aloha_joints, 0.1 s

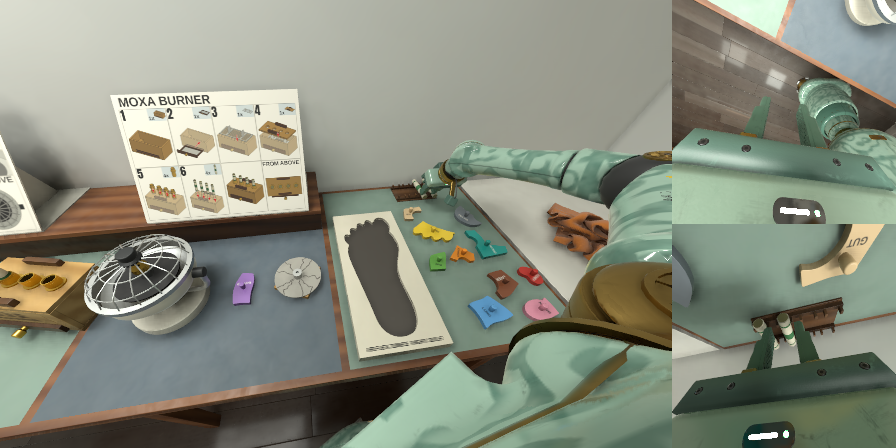R joints 83 82 -92 80 87 -49 -136, 526 -631 53, 48 -21 -85, 41 91 0, 29. L joints 1 118 19 122 147 -100 56, 385 365 260, 0 2 -100, -20 -98 -2, 38. Torso joints 267. Base. Head -32 45. Camera 165 -43 505, 61 -37 -70, -52 -85 0
[0.015, 2.055, 0.336, 2.123, 2.574, -1.742, 0.978, 0.34, 1.452, 1.432, -1.600, 1.394, 1.519, -0.856, -2.368, 0.27, 0.267, 0.000, 0.000, 0.000, -0.551, 0.780]

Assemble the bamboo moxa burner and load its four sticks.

[0.012, 2.057, 0.338, 2.122, 2.574, -1.741, 0.978, 0.34, 1.424, 1.404, -1.606, 1.351, 1.532, -0.819, -2.404, 0.27, 0.267, 0.000, 0.000, 0.000, -0.549, 0.780]
